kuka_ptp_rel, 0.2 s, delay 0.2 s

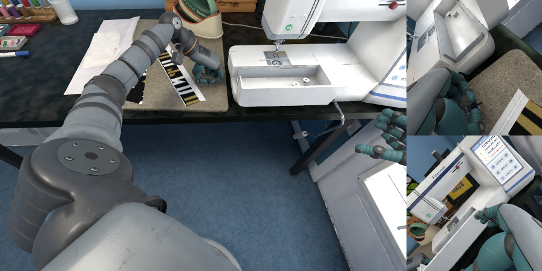R joints 19 14 1 121 -119 67 -122, 469 -43 183, 8 98 -19, 100 -9 -3, 96, tips 15 -12 123, 21 106 124, 4 106 125, -13 107 122, -28 104 102. L joints 45 58 -24 64 87 -77 -58, 501 396 21, 5 5 -100, -70 71 0, 4, tips 17 -33 106, 19 -60 108, 7 -45 64, -10 -42 57, -22 -41 52. Torso joints 582. Camera 107 51 462, 41 39 -82, 68 -73 0

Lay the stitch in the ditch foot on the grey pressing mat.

R: PTP_REL {A1 0.05, A2 -0.02, A3 -0.04, A4 -0.05, A5 -0.04, A6 0.00, A7 0.01}
L: PTP_REL {A1 0.42, A2 -0.38, A3 -0.12, A4 -1.00, A5 0.05, A6 -0.29, A7 -0.56}
L: GRIP(0.0)
